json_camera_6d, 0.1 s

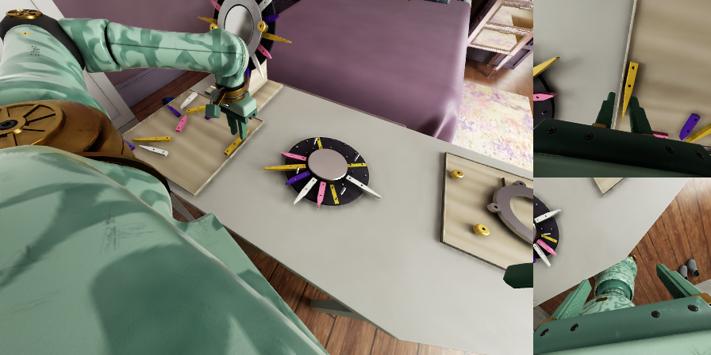R 281 129 153, 0 54 84, 67 62 -40, 110. L -82 -133 558, 0 55 84, -81 -49 33, 24. Base. Head 48 57. Camera 455, 0 -54 -84
{"right": {"position": [0.281, 0.129, 0.153], "rotation": [0.741, -0.562, 0.366, 0.671, 0.622, -0.403], "gripper": 0.110}, "left": {"position": [-0.082, -0.133, 0.558], "rotation": [-0.593, 0.673, -0.442, -0.805, -0.495, 0.326], "gripper": 0.024}, "base": [0.000, 0.000, 0.000], "head": [0.835, 0.996]}

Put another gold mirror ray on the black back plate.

{"right": {"position": [0.281, 0.129, 0.153], "rotation": [0.741, -0.563, 0.366, 0.671, 0.622, -0.403], "gripper": 0.110}, "left": {"position": [-0.089, -0.134, 0.562], "rotation": [-0.546, 0.702, -0.458, -0.838, -0.461, 0.292], "gripper": 0.024}, "base": [0.000, 0.000, 0.000], "head": [0.835, 0.996]}
